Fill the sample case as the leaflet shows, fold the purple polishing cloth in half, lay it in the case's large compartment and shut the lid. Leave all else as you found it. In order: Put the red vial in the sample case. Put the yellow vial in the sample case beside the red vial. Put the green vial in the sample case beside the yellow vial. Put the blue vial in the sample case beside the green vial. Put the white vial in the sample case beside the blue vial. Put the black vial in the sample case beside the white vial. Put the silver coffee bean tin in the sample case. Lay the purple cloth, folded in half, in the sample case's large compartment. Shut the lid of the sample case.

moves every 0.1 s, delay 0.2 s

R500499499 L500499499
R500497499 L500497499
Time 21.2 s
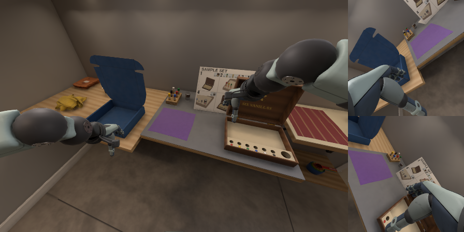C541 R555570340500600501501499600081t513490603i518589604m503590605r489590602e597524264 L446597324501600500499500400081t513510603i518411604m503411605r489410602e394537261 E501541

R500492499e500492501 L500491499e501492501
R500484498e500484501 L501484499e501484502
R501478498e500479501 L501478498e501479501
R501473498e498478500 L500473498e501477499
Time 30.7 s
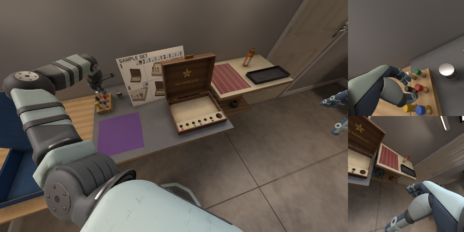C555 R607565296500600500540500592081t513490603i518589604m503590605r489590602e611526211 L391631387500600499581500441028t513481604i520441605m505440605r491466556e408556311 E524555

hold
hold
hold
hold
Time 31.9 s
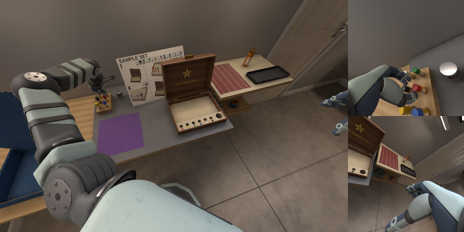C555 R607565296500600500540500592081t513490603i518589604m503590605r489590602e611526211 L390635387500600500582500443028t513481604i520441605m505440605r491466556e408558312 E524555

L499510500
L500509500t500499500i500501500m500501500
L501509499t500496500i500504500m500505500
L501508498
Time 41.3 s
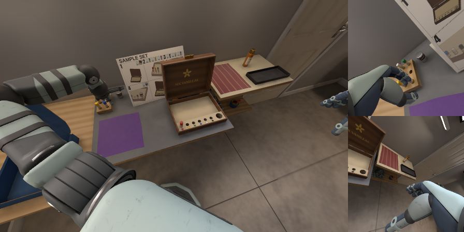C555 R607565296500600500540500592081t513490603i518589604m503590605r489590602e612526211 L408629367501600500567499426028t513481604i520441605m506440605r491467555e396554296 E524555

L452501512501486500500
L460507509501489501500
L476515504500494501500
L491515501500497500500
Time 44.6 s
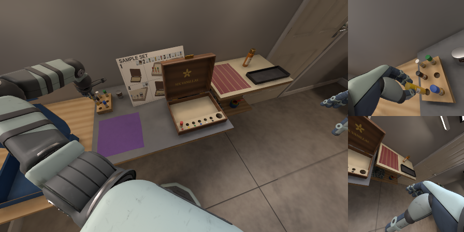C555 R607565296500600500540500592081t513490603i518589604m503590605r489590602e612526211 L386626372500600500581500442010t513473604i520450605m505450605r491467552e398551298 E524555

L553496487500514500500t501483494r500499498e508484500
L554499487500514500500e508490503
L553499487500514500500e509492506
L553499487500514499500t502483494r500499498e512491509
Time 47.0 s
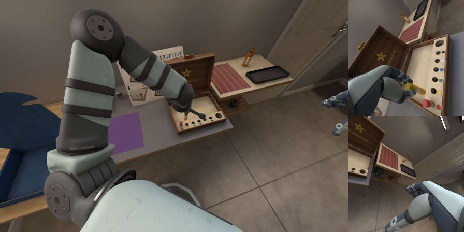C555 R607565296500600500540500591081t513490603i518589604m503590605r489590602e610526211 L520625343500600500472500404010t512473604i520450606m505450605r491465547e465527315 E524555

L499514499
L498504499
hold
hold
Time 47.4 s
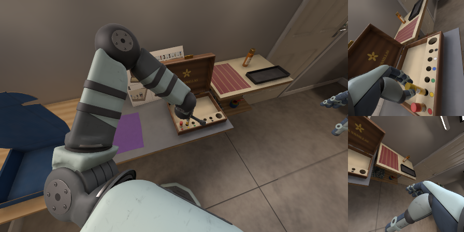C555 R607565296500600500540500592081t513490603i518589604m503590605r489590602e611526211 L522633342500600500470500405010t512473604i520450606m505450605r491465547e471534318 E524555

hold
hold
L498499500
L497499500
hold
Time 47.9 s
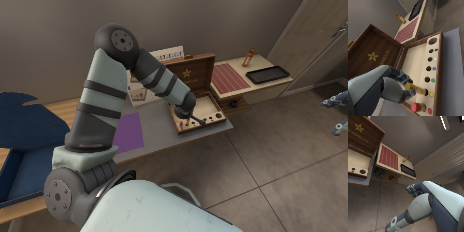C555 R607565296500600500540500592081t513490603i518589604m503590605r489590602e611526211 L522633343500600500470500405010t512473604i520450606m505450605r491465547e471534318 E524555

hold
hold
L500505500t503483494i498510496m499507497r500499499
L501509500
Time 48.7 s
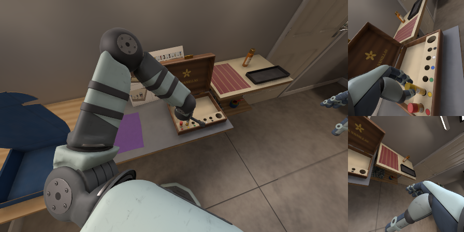C555 R607565296500600500540500592081t513490603i518589604m503590605r489590602e611526211 L522637343500600500470500405010t512473604i520450605m504450605r491464546e472536319 E524555

L498500499
Li498508497
Lt501491497i499506498m500504499
L499505499t500497499i500502499m500501499
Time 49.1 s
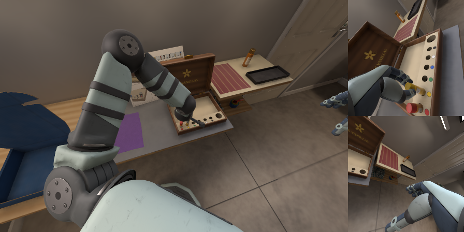C555 R607565296500600500540500592081t513490603i518589604m503590605r489590602e611526211 L522638343500600500470500405011t513473604i520450605m505450605r491464546e473537320 E524555

L499510499t499500500i500499500m499500500
L499512499t500501500m500499500
L499511500i500499500m500499500
Li500499500m500499500
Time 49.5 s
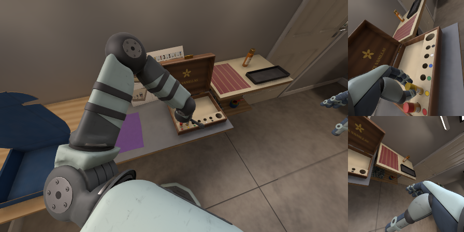C555 R607565296500600500540500592081t513490603i518589604m503590605r489590602e611526211 L522641343500600500470500405013t512475605i520449605m505449605r491464546e474538320 E524555

L499501499t500502500i500497500m500497500
Lt500507500i500493500m500493500r500501503
Li500493500m500493500r500501504
Lt500504500r500501504
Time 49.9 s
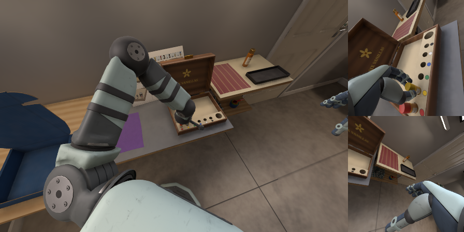C555 R607565296500600500540500592081t513490603i518589604m503590605r489590602e611526211 L522643343500600500470500405017t512476604i520446605m505447605r491464546e475540321 E524555

L498495500r500501505
L498483500r500501504
L494471501500499500500r500501504
L483466504500498500500
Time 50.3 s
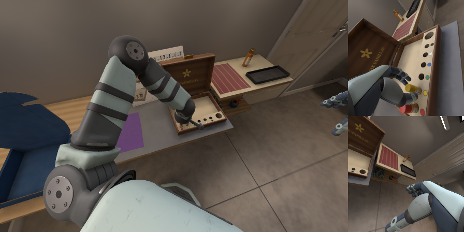C555 R607565296500600500540500592081t513490603i518589604m503590605r489590602e611526211 L522640343500600500470500405028t512481605i520440605m505440605r491466553e473538320 E524555

L470470509500496500500e464482495
L457484514500494500500e458492500
L450496517500492500500e457499502
L448500517500492500500e456503501
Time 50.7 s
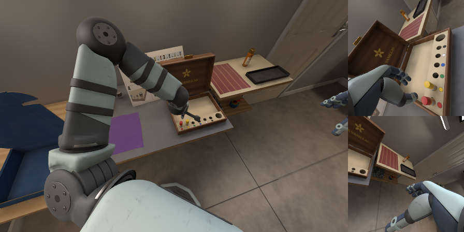C555 R607565296500600500540500592081t513490603i518589604m503590605r489590602e610526211 L513628346500600500474500403029t512481605i520440605m505440605r491466555e464531318 E524555

L449500516500492500500e455504498
L449499516500492500500e454506495
L448499516500492501500e454508492
L448499516500492501500
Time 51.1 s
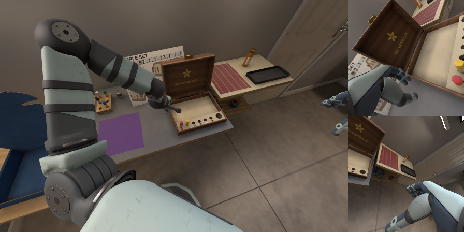C555 R607565296500600500540500592081t513490603i518589604m503590605r489590602e611526211 L491629353501600500486500401029t512481605i520440605m505440605r491466555e444531317 E524555

L449500516500492500500
L449500517500492500500
L449499517500492500500
L450499516500492501500
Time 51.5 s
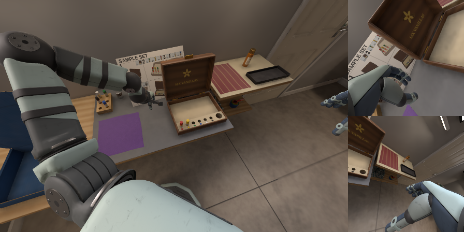C555 R607565296500600500540500592081t513490603i518589604m503590605r489590602e611526211 L469628361500600500498500400029t512481605i520440605m505440605r491466555e424535313 E524555

L450499516501492501500e469517484
L449499517501492500500
L449500518500492500500
L450500519500492501500
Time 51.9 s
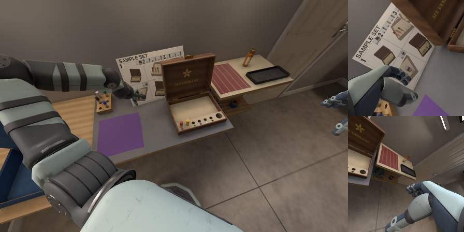C555 R607565296500600500540500592081t513490603i518589604m503590605r489590602e611526211 L446628368500600500510500401029t512481605i520440605m505440605r491466555e408542305 E524555

L451499520500492501500
L452499521500492500500
L453499523501492500500e498508502
L453499524501491501500e503506507
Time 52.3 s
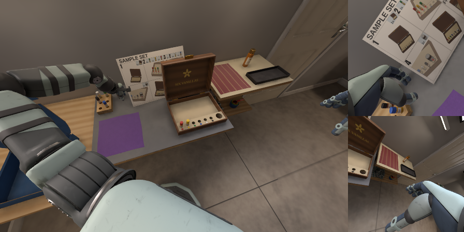C555 R607565296500600500540500592081t513490603i518589604m503590605r489590602e611526211 L424629377500600499522499402029t512481605i520440605m505440605r491466555e401548300 E524555

L453499526500491501500e508505512
L454499527500492500500
L456500527500492500500
L456501527501492501500
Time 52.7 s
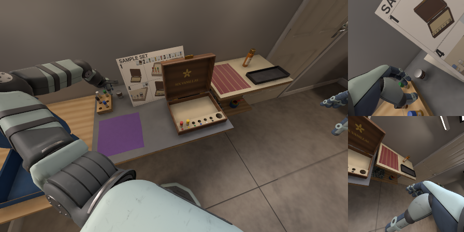C555 R607565296500600500540500592081t513490603i518589604m503590605r489590602e611526211 L403629389500600499534499406028t512481605i520440605m505440605r491466555e401551302 E524555

L463505523501493501500
L477513513
L490515504501498500500
L496508500
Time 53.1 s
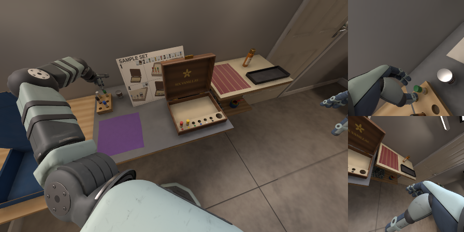C555 R607565296500600500540500592081t513490603i518589604m503590605r489590602e611526211 L386631399500600499543499410028t512481605i520440605m505440605r491466555e409555312 E524555

L499501498
hold
hold
hold
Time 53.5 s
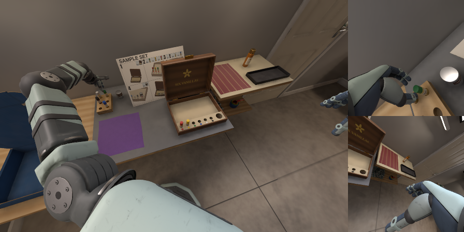C555 R607565296500600500540500592081t513490603i518589604m503590605r489590602e611526211 L385635400500600500544500410028t512481605i520440605m505440605r491466555e411559314 E524555

hold
L502498498
hold
hold
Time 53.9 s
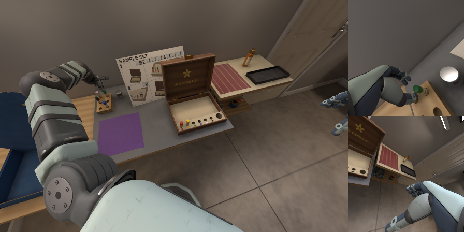C555 R607565296500600500540500592081t513490603i518589604m503590605r489590602e611526211 L385635400500600500544500410028t512481605i520440605m505440605r491466555e411559314 E524555

hold
L501504498
L502509499
L501510499
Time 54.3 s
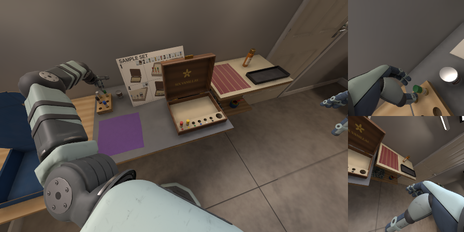C555 R607565296500600500540500592081t513490603i518589604m503590605r489590602e611526211 L385635400500600500544500410028t512481605i520440605m505440605r491466555e411559314 E524555

L501509498t500498500i499502500m500502500
L501509498t500495500i499505500m500505500
L500508498t500495500i500505500m500505500
L500504499t500495500i500505500m500505500
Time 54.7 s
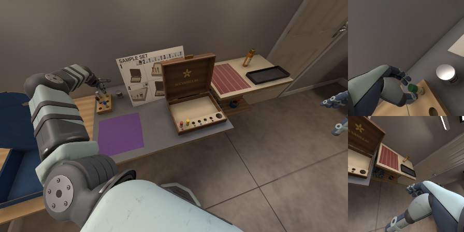C555 R607565296500600500540500592081t513490603i518589604m503590605r489590602e611526211 L386640400500600500544500410027t512480605i520441605m505441605r491466555e411561315 E524555

Lt500496500i500505500m500505500
Lt500496500i500505500m500505500
Lt500496500i500506500m500505500
L501498498t500500499i500501500m500506500
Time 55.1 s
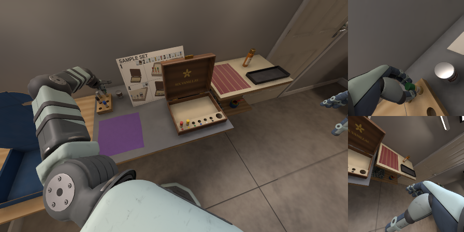C555 R607565296500600500540500592081t513490603i518589604m503590605r489590602e611526211 L385642400500600500544500410015t512475605i520447606m505448605r491466555e412563315 E524555

L501495498t501493498i499503499m500502499
L500489498t502486496i499505498m500504497r500500498
L500478499t502483494i499507497m500505496
L502467498t501487496i499506497m500505497r500500497
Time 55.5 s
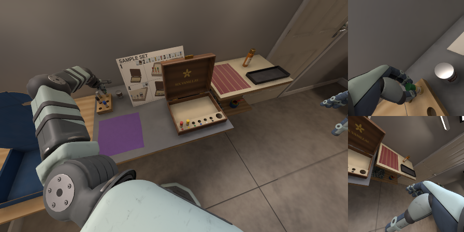C555 R607565296500600500540500592081t513490603i518589604m503590605r489590602e611526211 L386641400500600500544500410012t513475604i520450606m505450606r491466555e412562315 E524555

L508459494500501500500i499507498
L516457490500503500500m499506498r500500498
L529469482500505500500t501487497i498508498r500500498
L540484476500506500500t501487496r500500498e485486479
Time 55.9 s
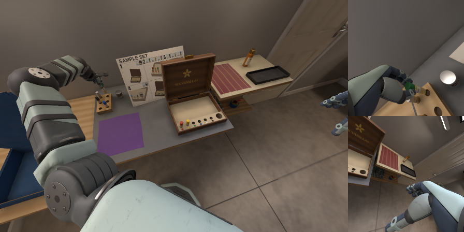C555 R607565296500600500540500592081t513490603i518589604m503590605r489590602e611526210 L388626399500600500543500410011t513473604i520449605m506450605r491466552e410555312 E524555

L545493473500507500500m500507497r500499498e486492482
L546496473500507500500t502485495i499509497r500499498e489494485
L546498474500507500500t502484494m500508496r500499498e493496490
L547499474499508500500i498510496r500499498
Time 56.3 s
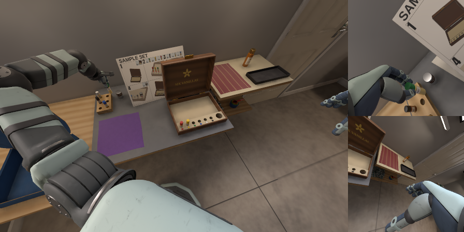C555 R607565296500600500540500592081t513490603i518589604m503590605r489590602e611526211 L405620389500600500535500406011t512473604i520449606m505450605r491466550e403547303 E524555

L548499475499508500500t502484494
L548499477500507500500r500499499
L548499478500507500500
L548499479500507500500
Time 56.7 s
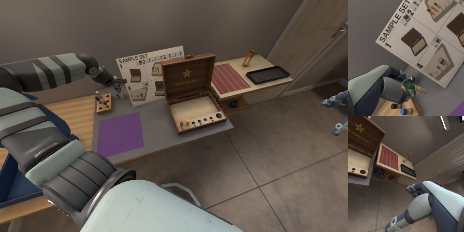C555 R607565296500600500540500592081t513490603i518589604m503590605r489590602e611526211 L425620379500600500524500403010t512473604i520450605m505450605r491465547e402545299 E524555

L549499481500507499500e518488512
L550499482500508499500e522488514
L549499483500508500500e528486515
L549499484499507500500e532485516
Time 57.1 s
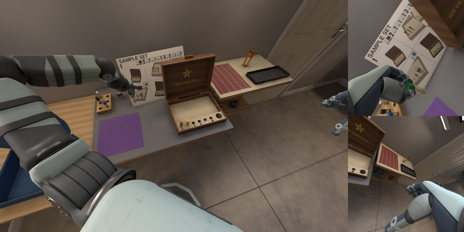C555 R607565296500600500540500592081t513490603i518589604m503590605r489590602e611526211 L447620371500600500514500401010t512473604i520450605m505450605r491464547e408539303 E524555

L550499484499507499500
L550499484500507499500
L549499484500507500500
L549499484500507500500
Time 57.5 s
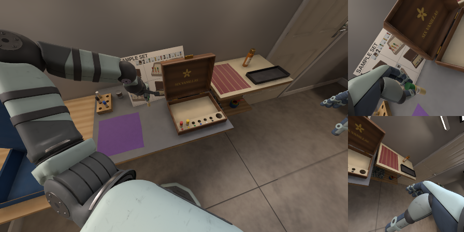C555 R607565296500600500540500592081t513490603i518589604m503590605r489590602e611526211 L469620364500600500503500400010t512473604i520450605m505450605r491464547e421533309 E524555

L549499484500507499500
L549499484500507499500
L549499484500508500500e541498506
L549500484500508500500
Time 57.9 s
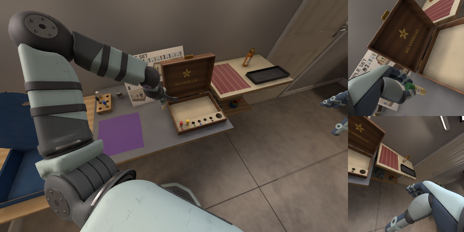C555 R607565296500600500540500591081t513490603i518589604m503590605r489590602e611526211 L491620358500600500492500400010t512473604i520450605m505450605r491464547e439527314 E524555

L549499485500507499500
L548499485500507499500
L547502484500507500500
L545506485500506500500
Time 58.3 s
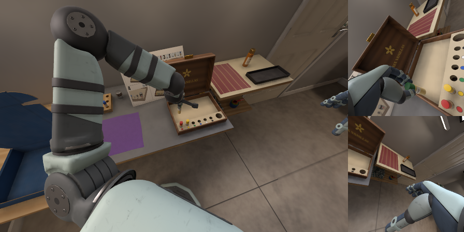C555 R607565296500600500540500592081t513490603i518589604m503590605r489590602e611526211 L513620351500600500481500402010t512473604i520450605m505450605r491464547e457526315 E524555

L534515489500505499500
L520523493500503499500
L508526497
L501523499
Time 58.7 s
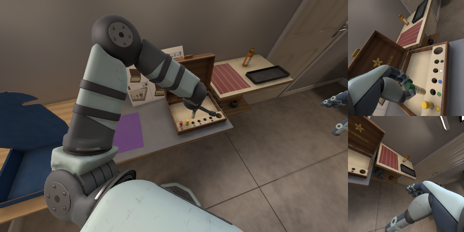C555 R607565296500600500540500592081t513490603i518589604m503590605r489590602e610526211 L530625346500600500473500404010t512473604i520450605m505450605r491464547e473529315 E524555

L498513499
hold
L498499499501501500500
hold
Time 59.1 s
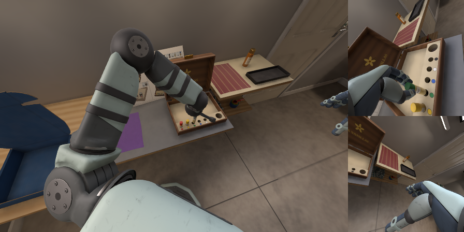C555 R607565296500600500540500592081t513490603i518589604m503590605r489590602e611526211 L532633345500600500472500404010t512473604i520450605m505450605r491464547e479535316 E524555

hold
hold
hold
L498500500
L497500500
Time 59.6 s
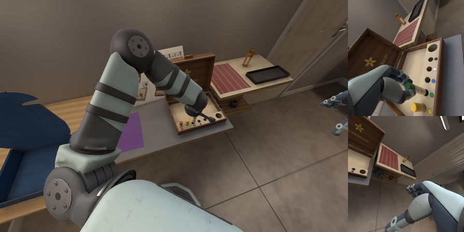C555 R607565296500600500540500592081t513490603i518589604m503590605r489590602e611526211 L531633346500600500472500404010t512473604i520450605m505450605r491464547e479535316 E524555

hold
hold
hold
L499504500
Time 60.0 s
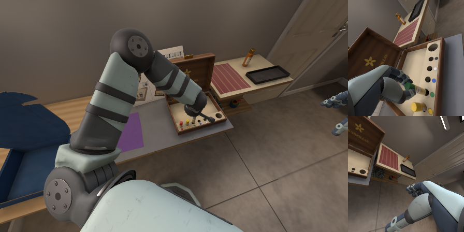C555 R607565296500600500540500592081t513490603i518589604m503590605r489590602e611526211 L531633346500600500472500404010t512473604i520450605m505450605r491464547e479535317 E524555

L499508500e502510505
L499509499
L499507499
L499504499
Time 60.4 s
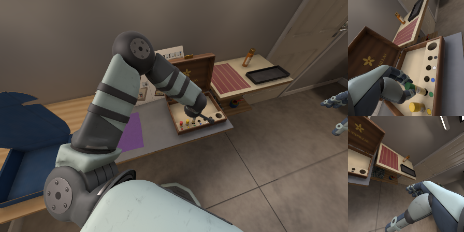C555 R607565296500600500540500592081t513490603i518589604m503590605r489590602e611526211 L531635346500600500472500404010t512473604i520450605m505450605r491464547e479536318 E524555

L499501499
hold
hold
L499505500t502487497i499507498m500506498
L499511499t501496499i500502499m500502499
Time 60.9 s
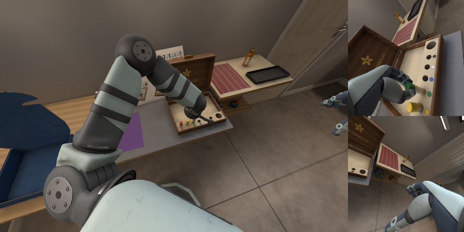C555 R607565296500600500540500592081t513490603i518589604m503590605r489590602e611526211 L531637346500600500472500404010t512473604i520450605m505450605r491464547e480538318 E524555

L499512499t500501500i500499500m500499500
L498510500
L498506499i500499500m500499500
Lt500500499m500499500
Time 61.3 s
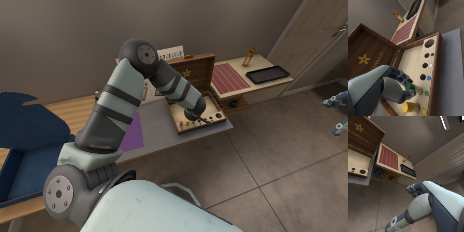C555 R607565296500600500540500592081t513490603i518589604m503590605r489590602e611526211 L531641346500600500472500404013t512474605i520449605m505450605r491464547e481541319 E524555

Lt500503500i500497500m500497500
Lt500507500i500492500m500492500r500501502
Lr500502505
Lt500503500i500496500r500502506
